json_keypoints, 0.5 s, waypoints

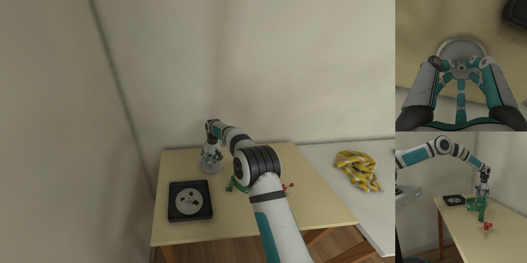R 663 352 57, 0 0 -100, 19 98 0, 36, tips 0 -26 147, 25 -8 147, 16 21 147, -15 21 147, -25 -8 147. Base. Camera 25 217 782, 74 26 -62, 33 -95 0
{"arm": {"points": [663.5, 351.5, 177.0, 658.2, 323.8, 57.0, 668.7, 379.2, 57.0], "thumb": [0.0, -26.1, 147.0], "index": [25.4, -8.2, 146.8], "middle": [15.6, 21.5, 146.7], "ring": [-15.2, 21.1, 146.6], "little": [-25.2, -8.0, 146.9]}, "base": [0.0, 0.0, 0.000]}

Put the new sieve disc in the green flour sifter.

{"arm": {"points": [663.0, 353.2, 142.1, 657.7, 325.3, 22.1, 668.4, 381.3, 22.1], "index": [25.8, -8.4, 146.8], "middle": [15.9, 21.8, 147.1], "ring": [-15.0, 20.8, 146.1], "little": [-25.3, -7.8, 146.4]}}
